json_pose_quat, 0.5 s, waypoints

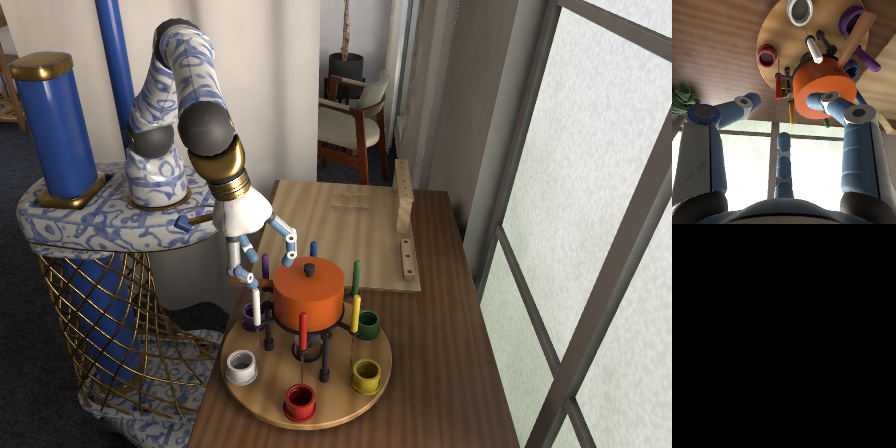R 418 -440 334, 27 7 -96, 31 94 16, 59, tips 0 -38 147, 33 19 147, -33 19 146. Base. Camera 556 -1083 840, -3 84 -54, 100 7 5
{"arm": {"position": [0.418, -0.440, 0.334], "rotation": [0.126, 0.168, 0.976, 0.059], "gripper": 0.059, "thumb": [0.000, -0.038, 0.147], "index": [0.033, 0.019, 0.147], "middle": [-0.033, 0.019, 0.146]}, "base": [0.000, 0.000, 0.000]}

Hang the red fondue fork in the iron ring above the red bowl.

{"done": true}
